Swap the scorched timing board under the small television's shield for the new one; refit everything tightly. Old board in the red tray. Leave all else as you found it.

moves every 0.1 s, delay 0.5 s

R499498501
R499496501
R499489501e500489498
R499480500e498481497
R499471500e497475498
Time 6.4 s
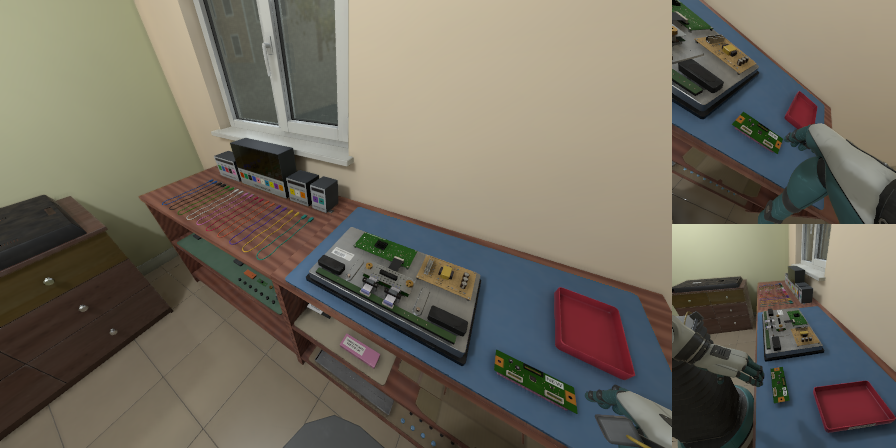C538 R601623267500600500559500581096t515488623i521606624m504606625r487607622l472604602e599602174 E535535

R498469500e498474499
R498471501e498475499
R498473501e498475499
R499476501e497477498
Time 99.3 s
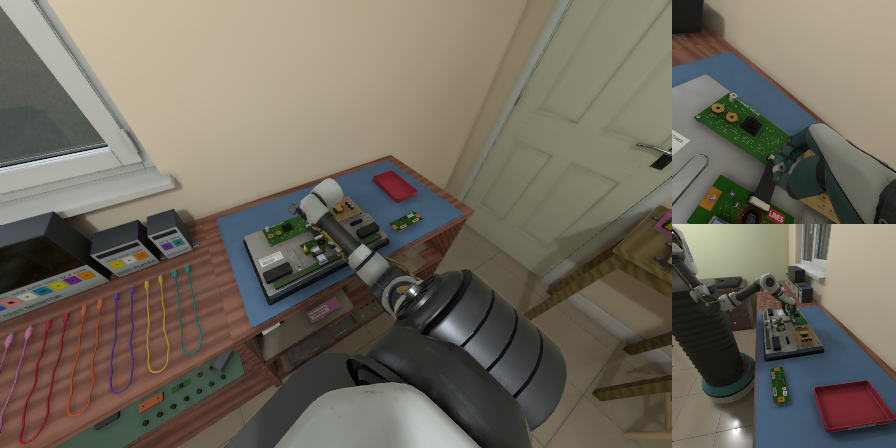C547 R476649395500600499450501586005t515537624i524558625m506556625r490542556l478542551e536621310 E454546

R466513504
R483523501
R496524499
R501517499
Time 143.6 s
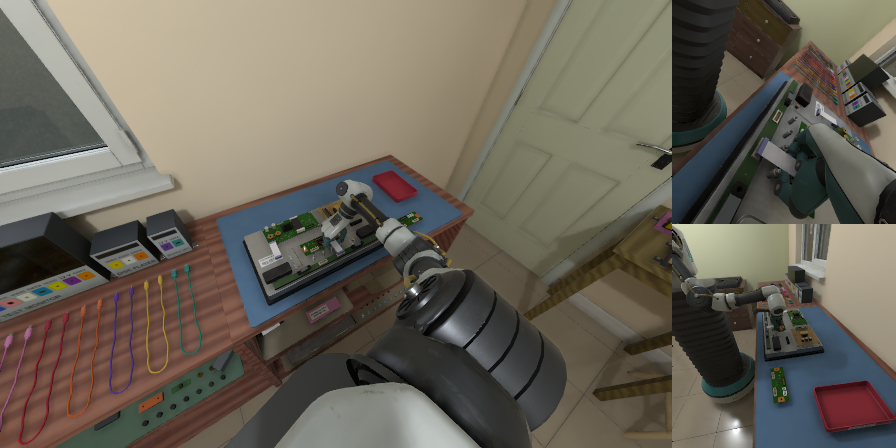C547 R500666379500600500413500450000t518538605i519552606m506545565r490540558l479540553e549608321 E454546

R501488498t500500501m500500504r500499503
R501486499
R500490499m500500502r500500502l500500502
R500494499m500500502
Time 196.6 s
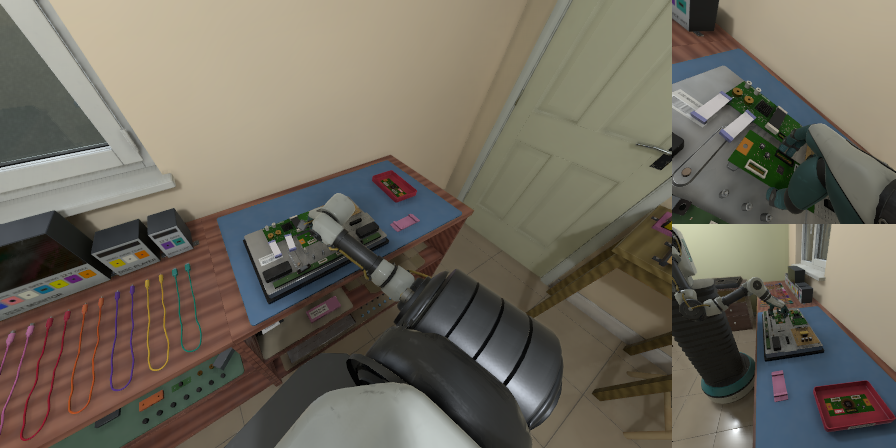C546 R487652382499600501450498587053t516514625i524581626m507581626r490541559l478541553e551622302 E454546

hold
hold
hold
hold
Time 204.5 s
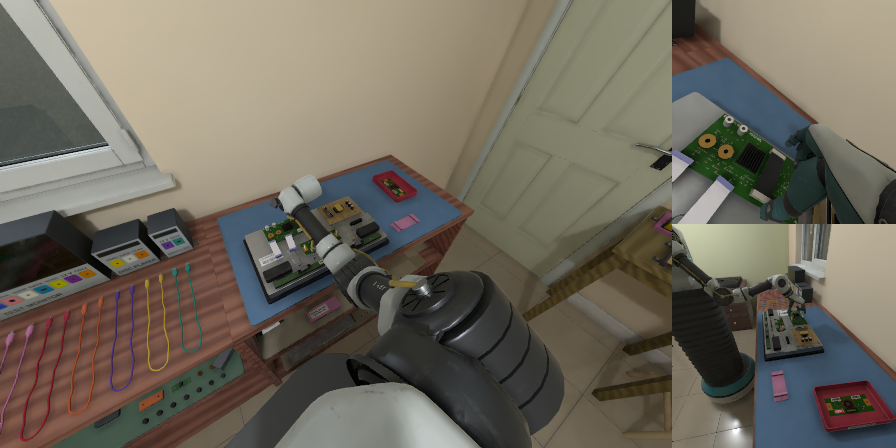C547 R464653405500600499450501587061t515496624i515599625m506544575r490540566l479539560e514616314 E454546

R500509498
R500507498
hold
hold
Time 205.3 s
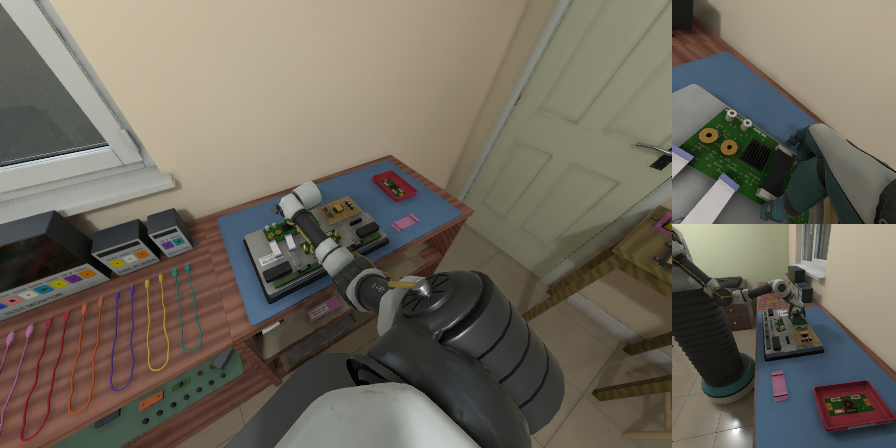C547 R463658405500600500451500587061t515496624i515599625m506544575r490540566l479539560e513617313 E454546

hold
Rt500506500i500496500
Ri500499500
Rt500510501i500492501m500500498r500500498l500500498
Rt500516501i501483501m500500497r500500497l501500497
Rt500518501i501481501
Rt500519500i501481500m500500497r500500497l501501497
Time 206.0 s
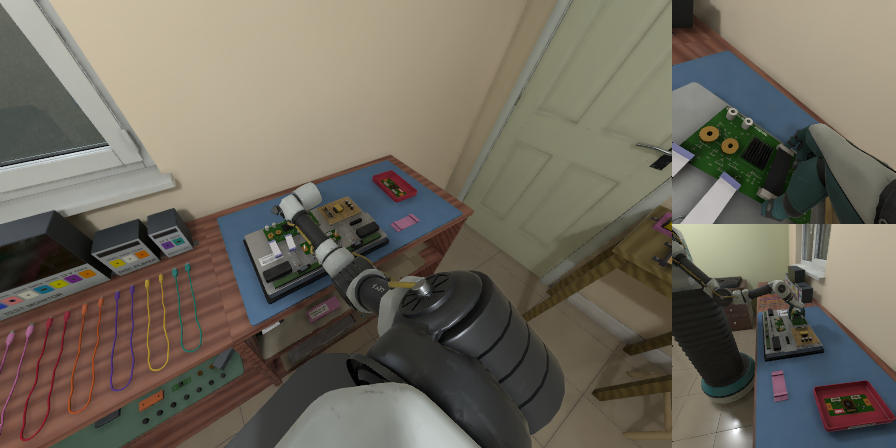C547 R464659405500600500451500587053t515499624i515592626m506544575r490540566l479539560e513617313 E454546

R500491498t501519500m500500497r500500497
R500479498m500500497l501500498
R507471495m500500497r500500497l500500498
R520472488
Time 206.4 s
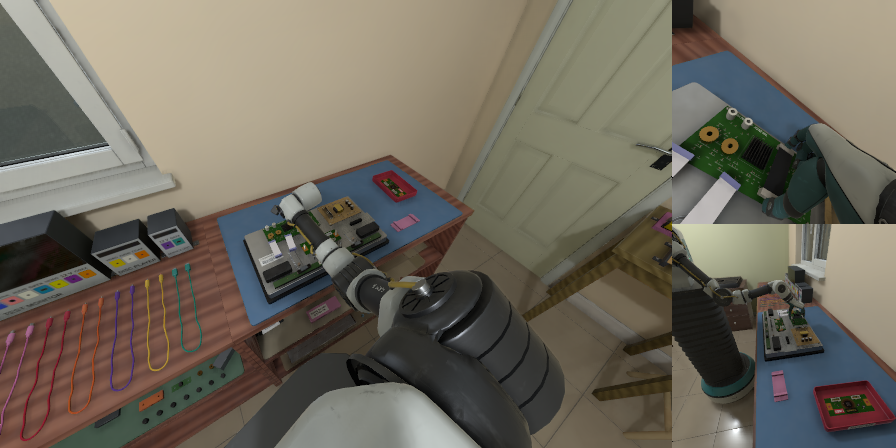C547 R464659405500600500451500587051t515501624i515592626m506544573r490540565l479539558e513617313 E454546

R534481480m501500497r500501497l500500498
R542489476500499500500
R538500478m500500497r500501498l500501498
R525510485
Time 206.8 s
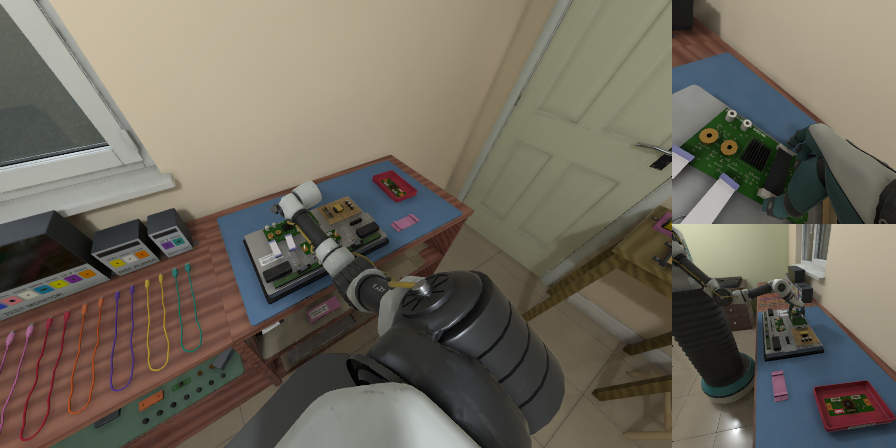C547 R464656404500600500451500587051t515501624i515591626m506544569r490540561l479540555e514617314 E454546

R511517492m500501498r500501498
R502520497
R500517499m500501498r500501499l500501499
hold
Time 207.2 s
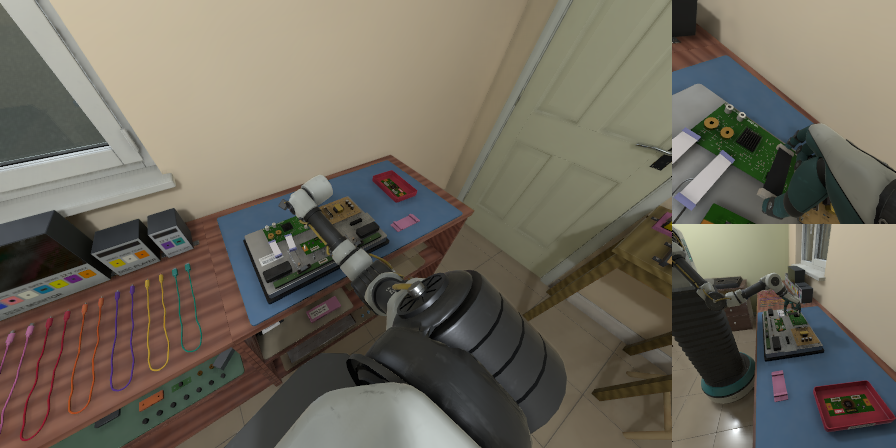C547 R474648399500600500451500587051t515501625i515591626m507544566r490541558l479540553e528620312 E454546

R500501499
hold
hold
R499500499
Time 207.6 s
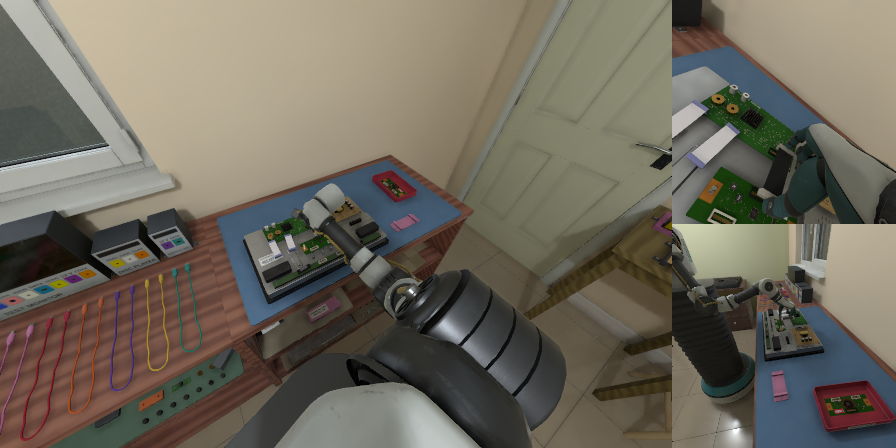C547 R481654395500600500450500587051t515501625i515591626m507545564r490542556l478541552e536622308 E454546

R499501499
R499503499
R500503498
R500502498
hold
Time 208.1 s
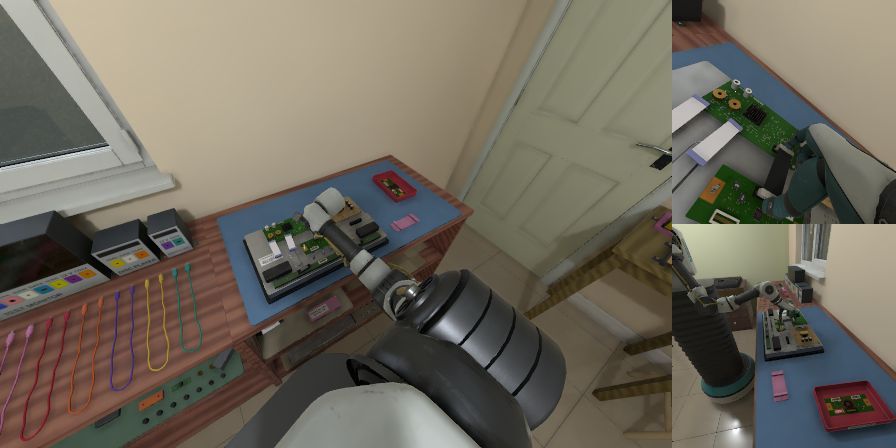C547 R481657395500600500450500587051t515501625i515591626m506545562r490542556l478542551e536622308 E454546

hold
hold
Rt501514500i501486500r499501500
Rt500505500i500495500r500501500
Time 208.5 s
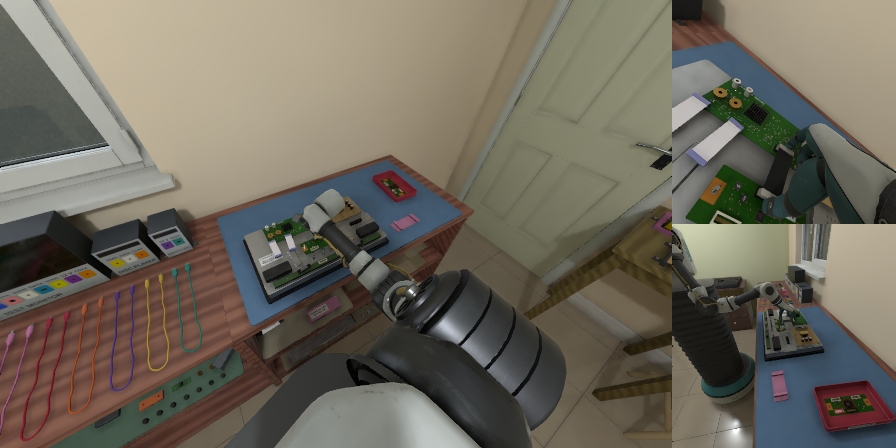C547 R481658395500600500450500587051t515501625i515591626m506545562r490542556l478542551e536622307 E454546

Rt500499500i500501500r500499500
Rt500497500i500503500r500499500
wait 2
Rt500499500m500499503r500500502l500499502
Rt500499500i500501500m500498507r500499503l500499503
R500497499m500499508r500499507l501497504
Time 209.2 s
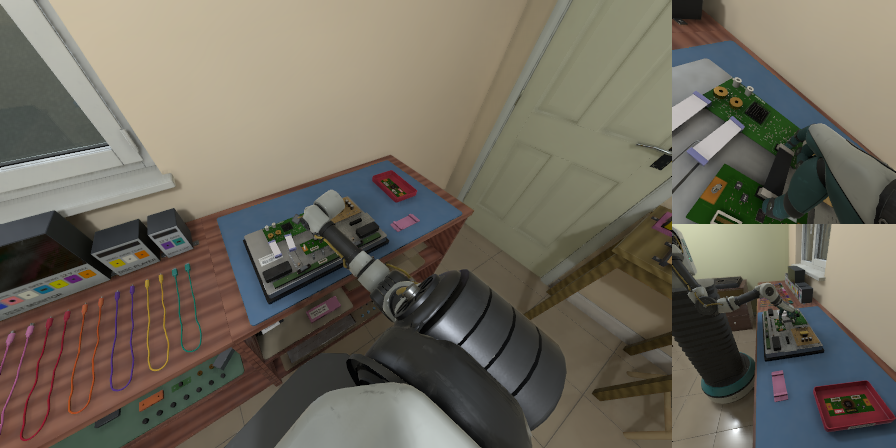C547 R481659395500600500450500587054t515500624i515593625m506545562r490542556l478542551e536623307 E454546

R500492499i500501500m500499507r500499506l501499505
R500488499m500500505
R500489499m500500504r500500502l500500503
Rr500500502
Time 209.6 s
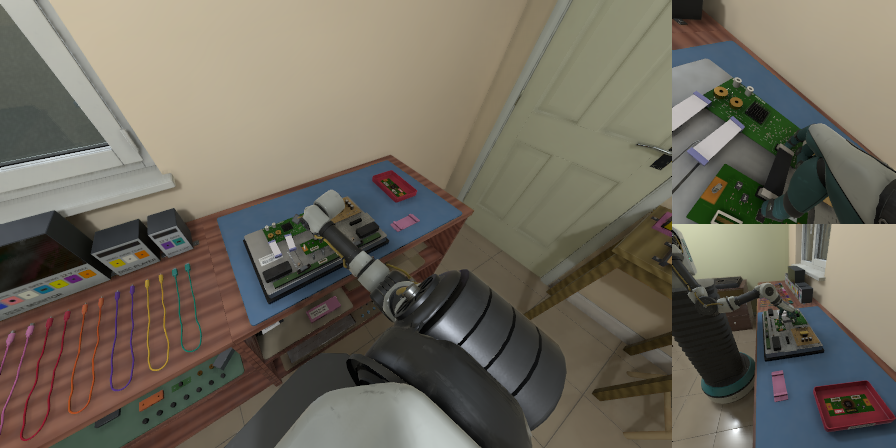C547 R481659395500600500450500587056t515498624i515595625m506544564r490542557l478541552e536623307 E454546

Rr500500502l500500502
hold
R500498499
Rt500512500i500488500
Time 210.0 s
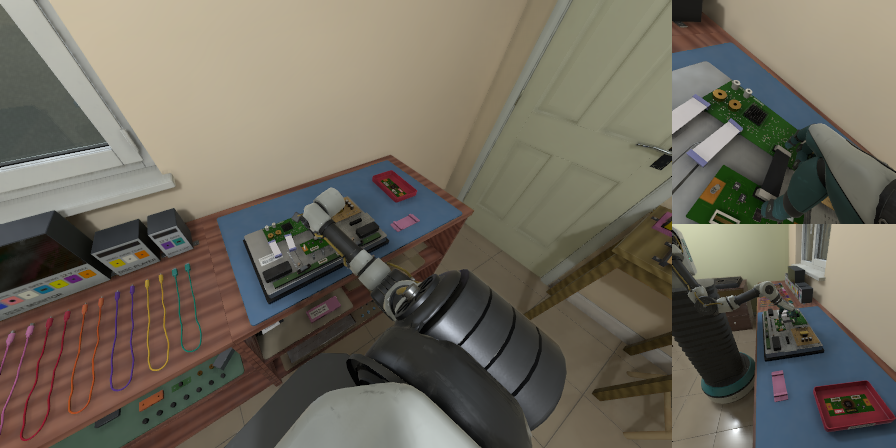C547 R481656395500600500450500587057t515498624i515596625m506543572r490540564l479539557e536622308 E454546

hold
Rt500508500i500493500
Rt500505500i500496500m500500499
Rt500502500i500498500m500501500
Rt500506500i500493500m500500499
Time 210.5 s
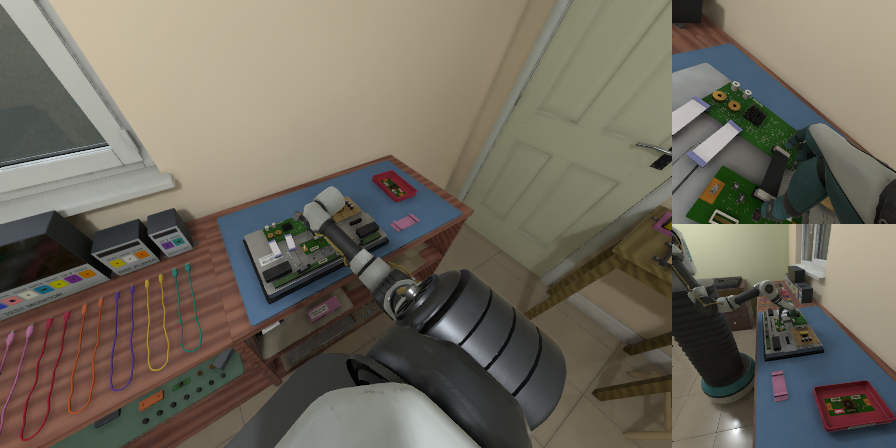C547 R481656395500600500450500587057t515498624i515596625m506543574r490540566l478539559e536622308 E454546

Rt500499500i501500500m500500501
Rt500499500i500501500
R500500499t500499500
R499503499
R499506499
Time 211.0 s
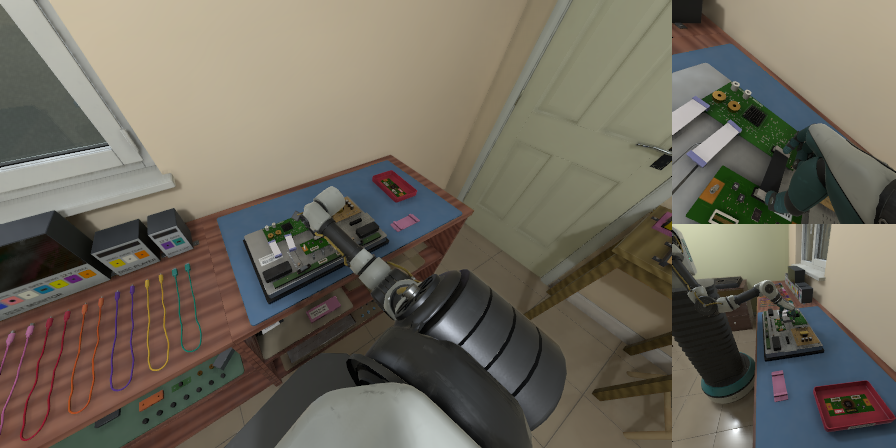C547 R481656395500600500450500587039t515510624i515583626m506544574r490540566l478539559e537622308 E454546

R499507499
R500510498
R500513498
R500514498i501501500
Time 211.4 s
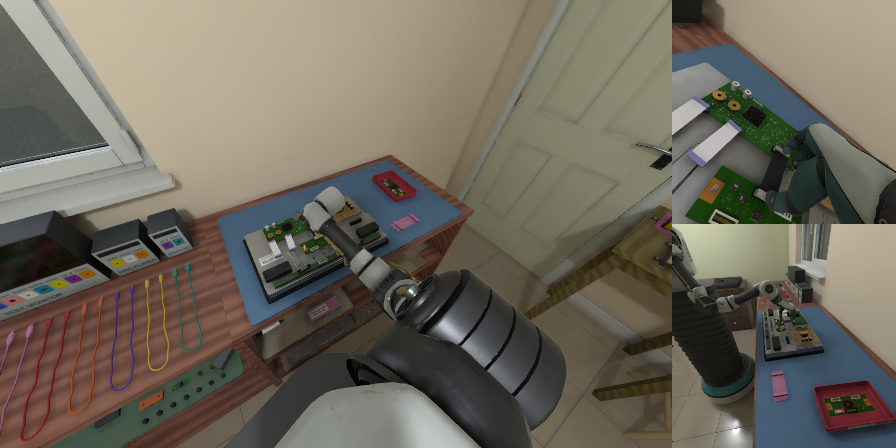C547 R481656395500600500450500587038t515510624i515583626m506544575r490540566l478539559e537622308 E454546

hold
Rt501502500
hold
R500513498i501502501
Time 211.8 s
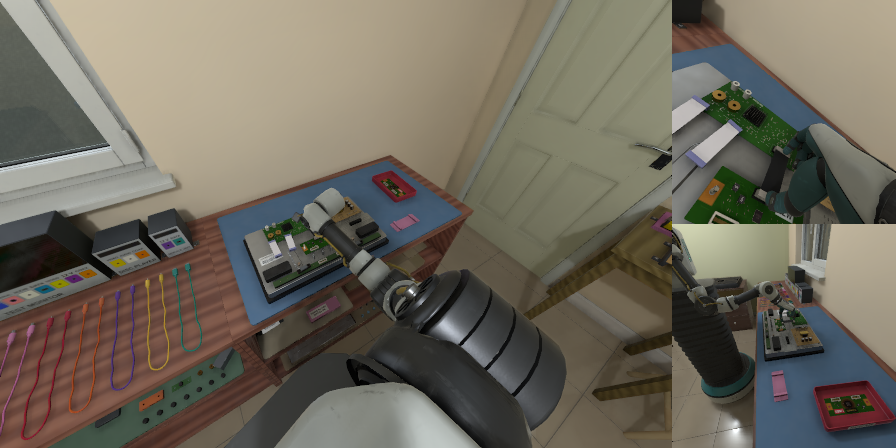C546 R480657396499600501450498587039t514509624i514583625m506544575r490540566l478539559e536622309 E454546

R500512498t501501501i501505501
R500507498
R500501497i501506501
R500496498t501501500i501507500
R499492498
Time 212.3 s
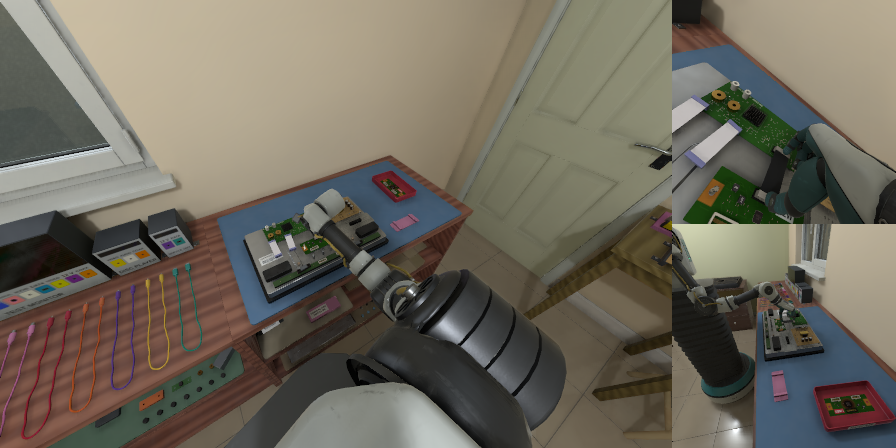C546 R480657397499600502450497587039t515508624i515582625m506544575r490540566l478539559e536622309 E454546

R499490499t501499500i500501500
Rt500505499i500494500m500500499
Rt500513499i500485500m500500497r500500497l501500498
Rt499502500i499497500m500500499r500500501l501500500
Rt499494500i499503500m500500501r500500501
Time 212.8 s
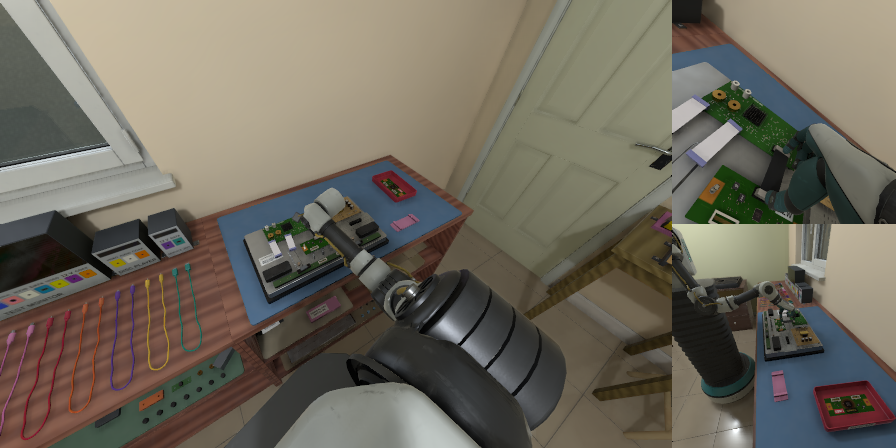C546 R481656395499600501450499587040t515510625i515586626m506544575r490540566l478539559e536622308 E454546

hold
Rt500494500
R499497499t500505500i500495500
R498488498t500511500i500489500
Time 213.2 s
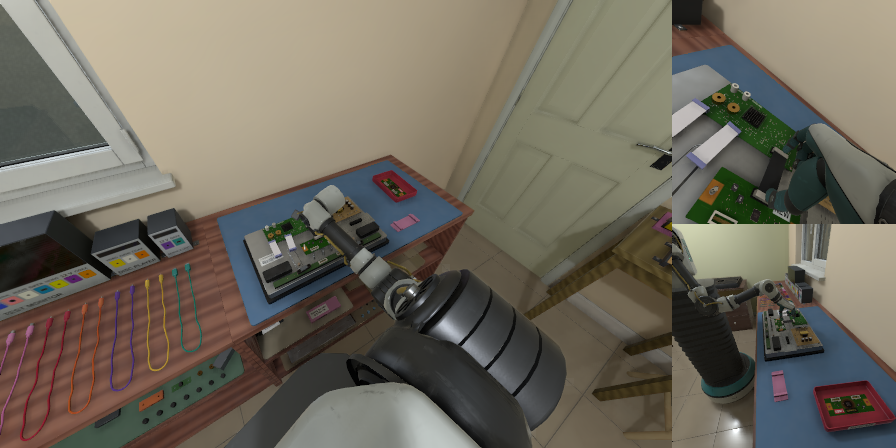C547 R481654395500600500450500587033t516514624i516582626m506544574r490540565l478539559e537622308 E454546

R497480498500499500500
R495480498501493500500t501513498i501489498m500500499r500500499
R493488497501487499500t500501500i500497500m499500500r499500500
R491494496502482499500t501510498i502486497m500500499r500500499l500500499
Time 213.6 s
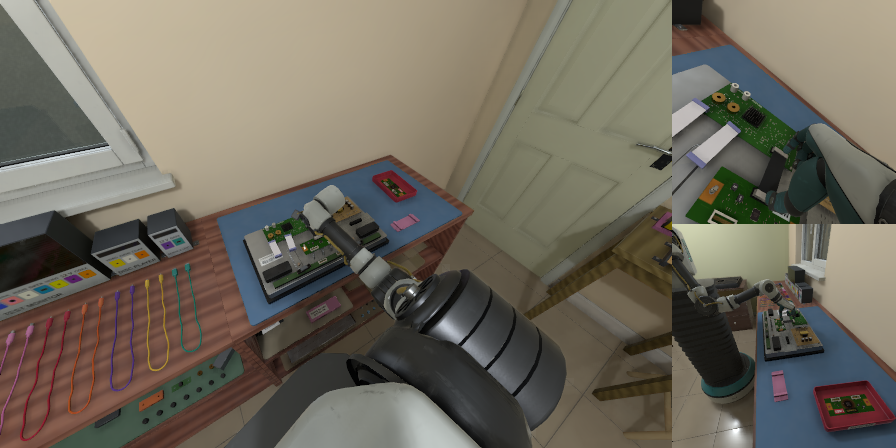C547 R481654395500600500450500587040t515509624i515585626m506544574r490540566l479539559e537622308 E454546

R489497495502481500500t502522494i503475493m500500497r500500497l500500497
R489498495502480500500t500498501i499503501m500500501r500500501l500500501
R488498495501480500500i498513503r500500501
R488498495501480499500i498518504m500500502l500500502
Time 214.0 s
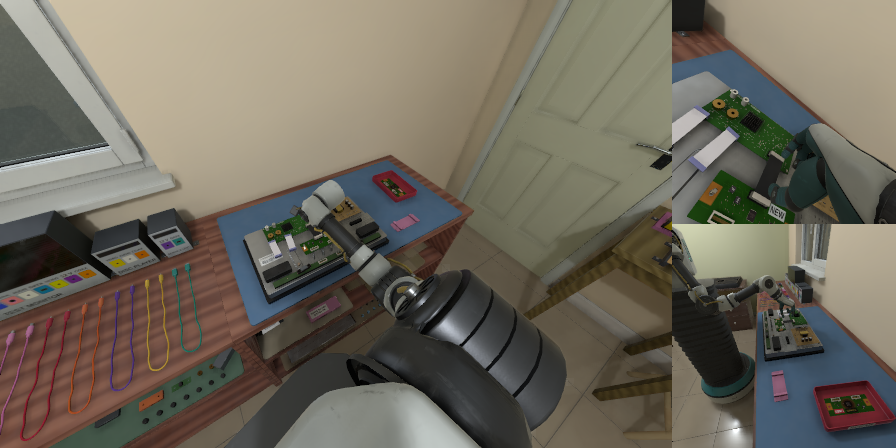C547 R480649395500600500448500585023t515520624i515574625m506544574r490540566l479539559e537621310 E454546

R488498495502479500500
R488498495502479500500
R488498496502480500500
R488498495501480499500
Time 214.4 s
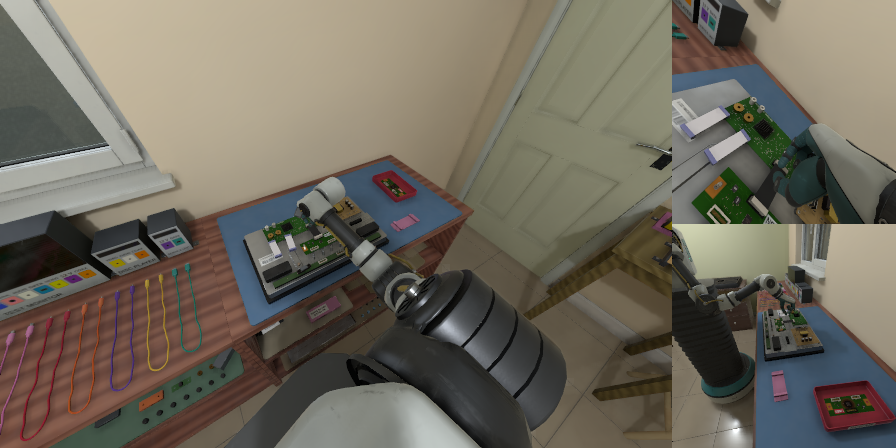C547 R476648393500600503429498570000t516536621i517555622m506543572r490540564l479539558e537619312 E454546

R488499495501480499500
R488498495502480500500
R488498495502480500500
R488498495502480500500
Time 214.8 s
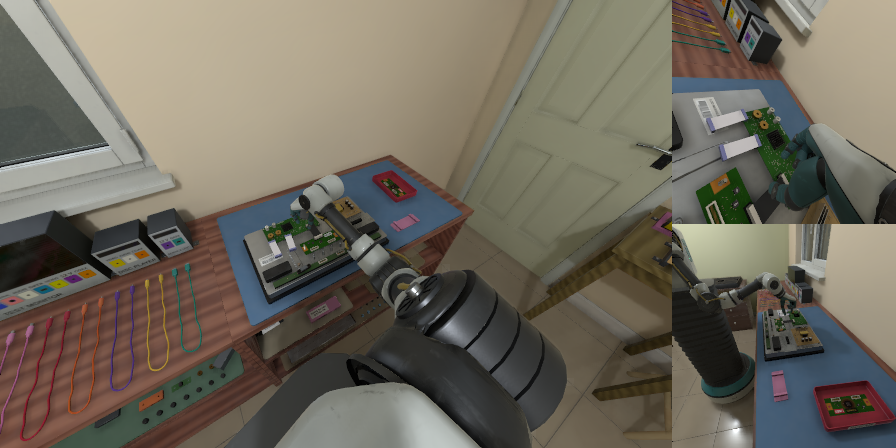C547 R471648392500600505412498548022t515521625i515573626m506543574r490540566l479539560e535618314 E454546

R488498495502480500500
R488498494502480499500
R489498495501480499500
R489498495501480499500
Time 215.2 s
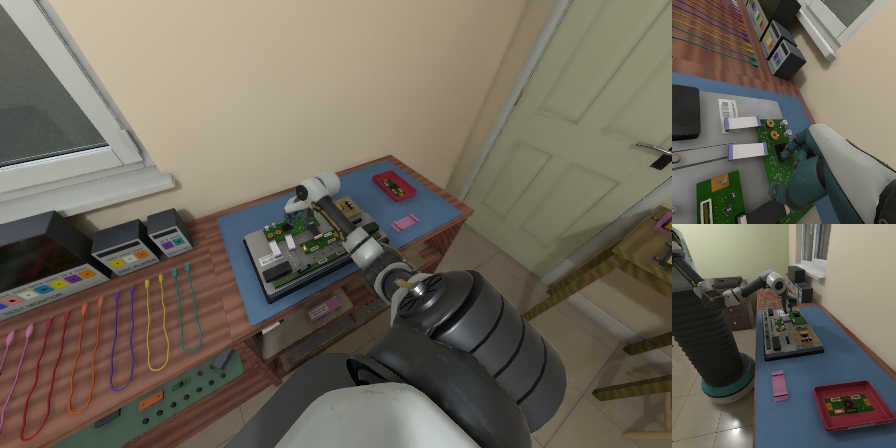C547 R467649391500600507403498523023t515520625i515573626m506543574r490540566l479539560e531615317 E454546

R490499495501480500500
R491501495502482500500
R493505496502484500500
R494512497501490500500
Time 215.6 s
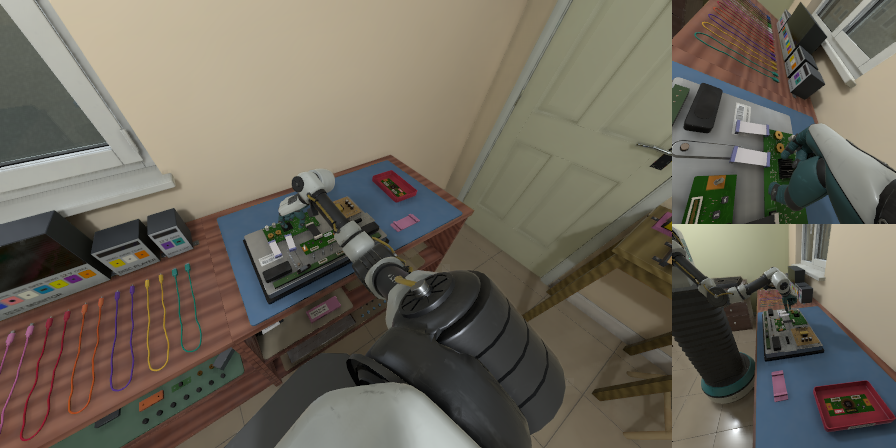C547 R462648389498600509400498496023t515520625i515573626m506543574r490540566l479539560e524613320 E454546

R497517498
R499514498
hold
hold
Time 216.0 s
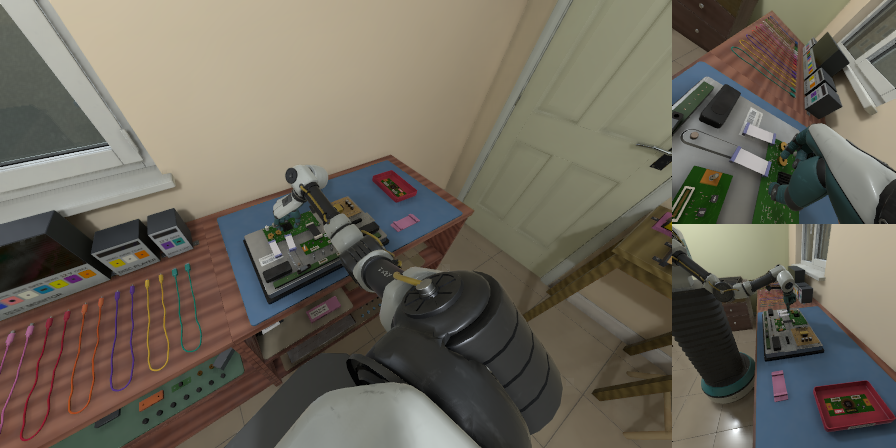C547 R458649388496599510405499470023t515520625i515573626m506543574r490540566l479539560e517609323 E454546

hold
hold
hold
hold
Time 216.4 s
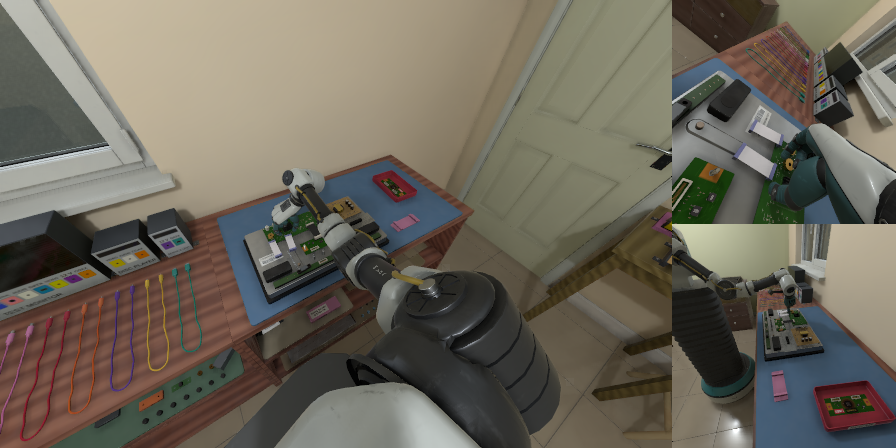C547 R457655388495599510408500462023t515520625i515573626m506543574r490540566l479539560e513608323 E454546

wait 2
R501502498
R501506498500500499500
R501509498
R500507499
hold
R500500498
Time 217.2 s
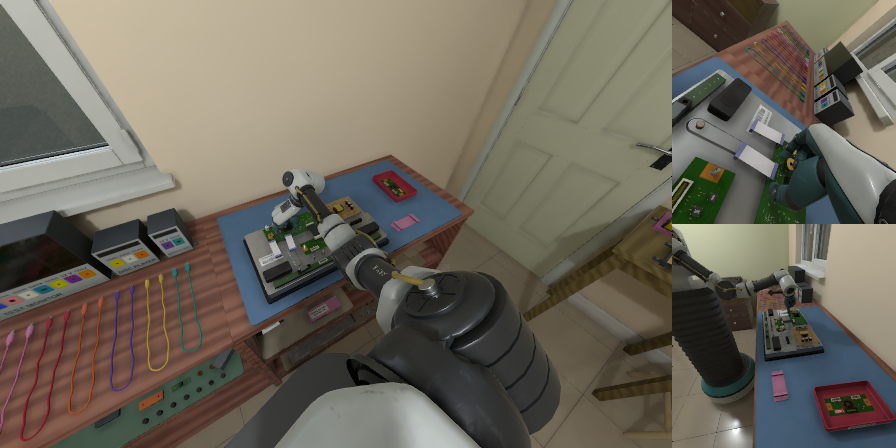C547 R457655388495599510407500462023t515520625i515573626m506543574r490540566l479539560e513608323 E454546

R500498498
hold
hold
Rt500514500i500487500
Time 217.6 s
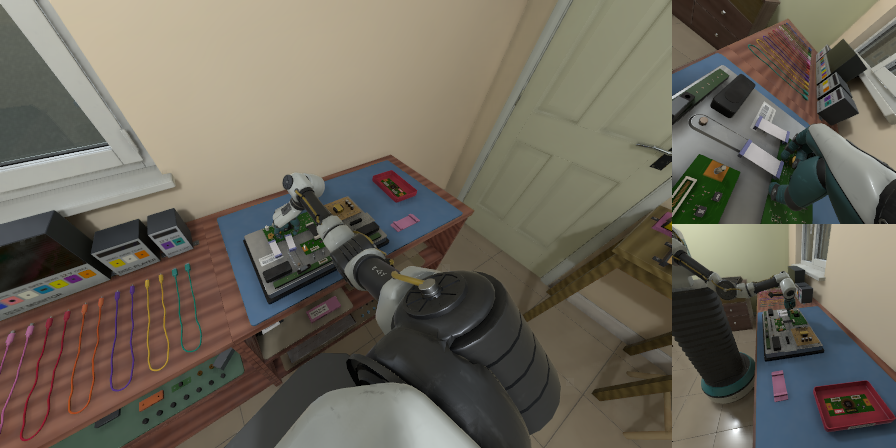C547 R457659388496599510408500462023t515520625i515573626m506543574r490540566l479539560e512608323 E454546

hold
Rt500509500i500490500
Rt501506498i501494498m500500499l500500499
Rt502514495i503486495m500500497r500500497l500500497
Rt502521492i503480492l501500497
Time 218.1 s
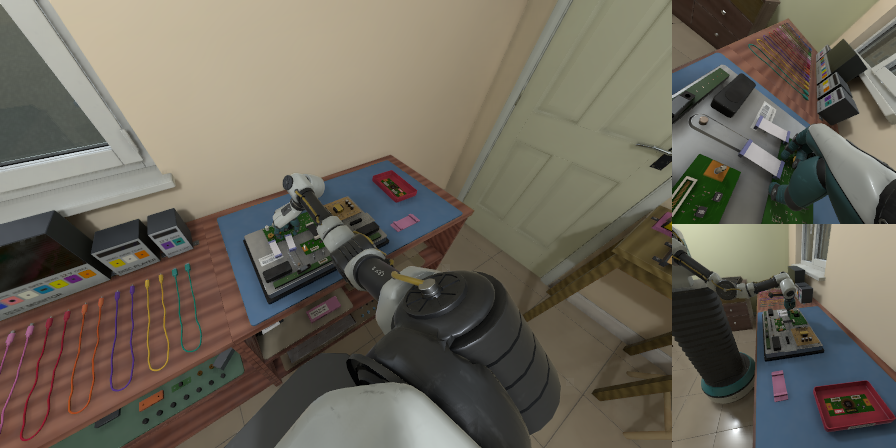C547 R457659388496599510407500462022t515521625i515573626m506543574r490540566l479539560e512608323 E454546

Ri503481493m500500497r500500497
Rt502522493i503480493m500500497r500500497l501501498
R500491499498498500500t502521493m500500497l501500498
R500480499496494498500m500500497r500500497l500500498
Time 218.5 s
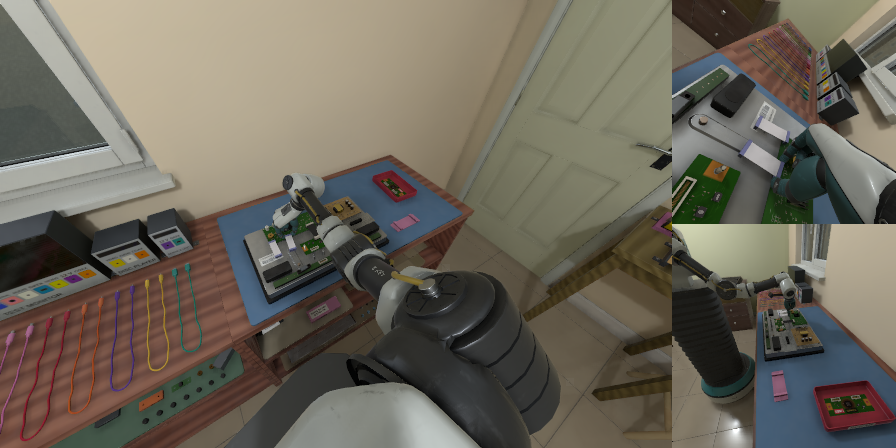C547 R457659388496599510407500462011t515528625i515565626m506543574r490540566l478539559e512608323 E454546

R504470500494491497500m500500497r500500497l500500498
R510468498493490496500
R524474497494492497500m500500497r500501497l500501498
R540485494
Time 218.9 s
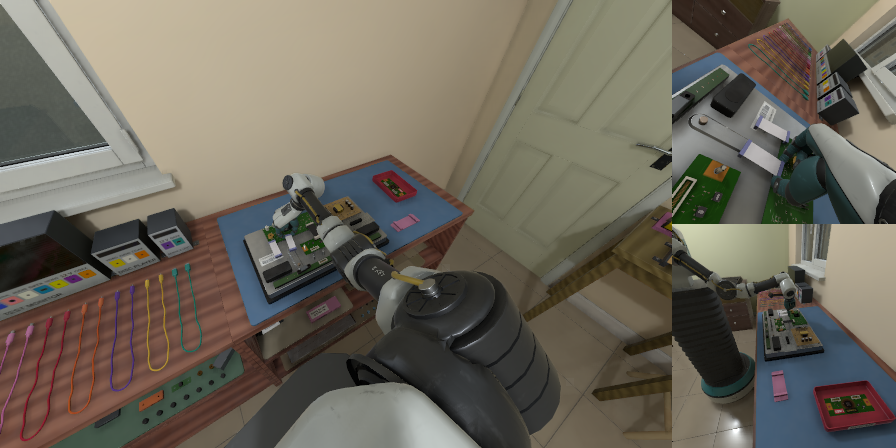C547 R457659388496599510408500462009t515530624i516565625m506544570r490540562l479540556e512608323 E454546

R553495492m500500497l500501498
R558498491
R557498492m500501498r500501499l500501499
R556498492
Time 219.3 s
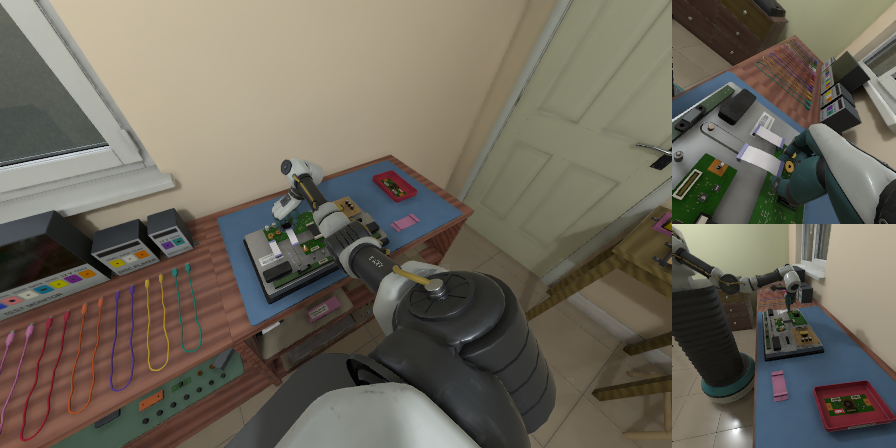C547 R459649387499600501412500452009t515530624i516565625m506544567r490540559l479540554e509601328 E454546

R550501492
R539504494r499501499
R524510496
R511515498
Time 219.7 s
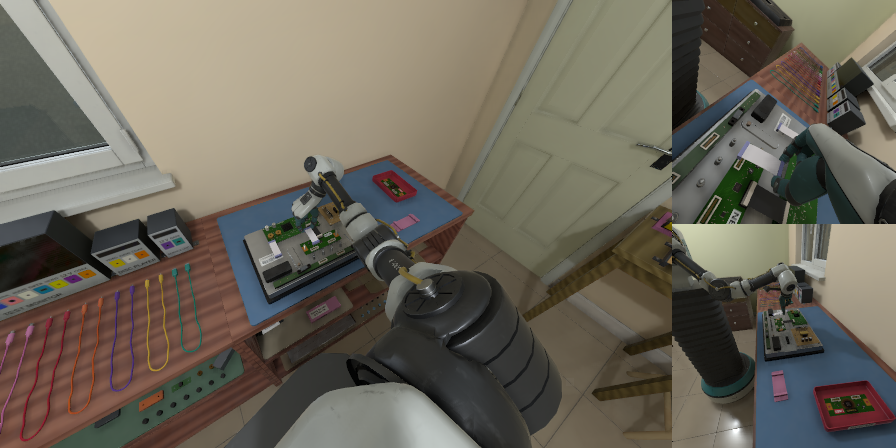C547 R479647385500600500413500450010t515530624i516565625m506544563r490541557l478541552e526605328 E454546

R502515498
hold
hold
R500498499
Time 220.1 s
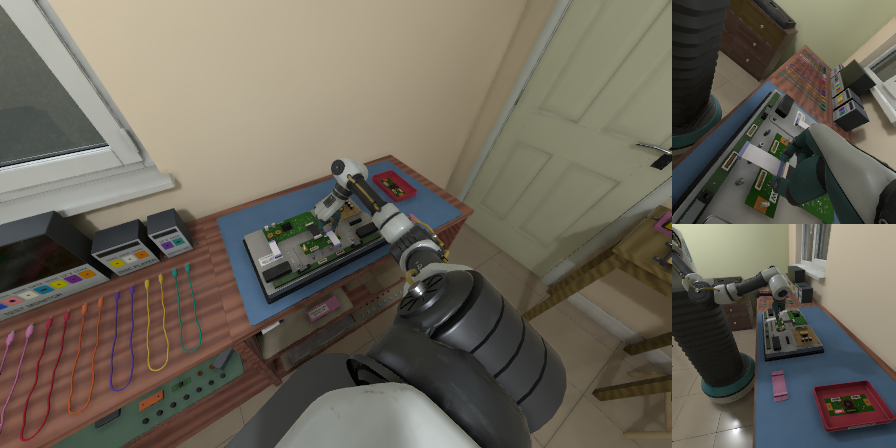C547 R496648383500600500413500450010t515530624i516565625m506545563r490542556l478542551e547603326 E454546

hold
hold
R501500498500502500500
R501502499500503500500
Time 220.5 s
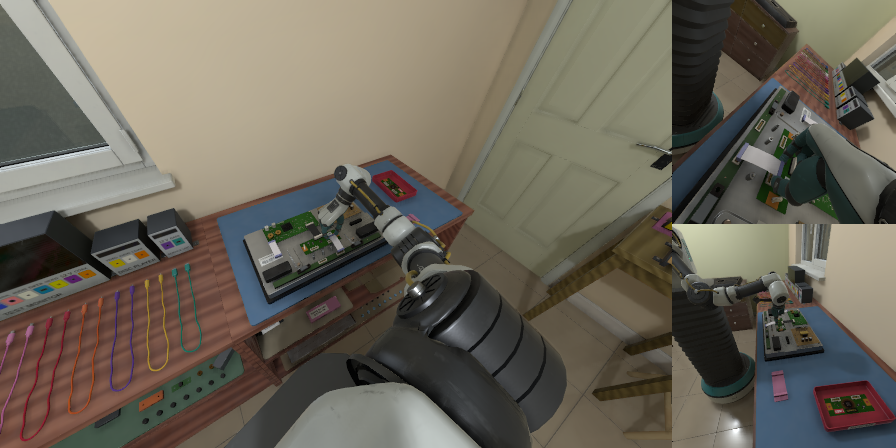C547 R498653382500600500413500450010t515530624i516565625m506545563r490542556l478542551e548604325 E454546

R502504499
R500504499
R500505499
R499505500
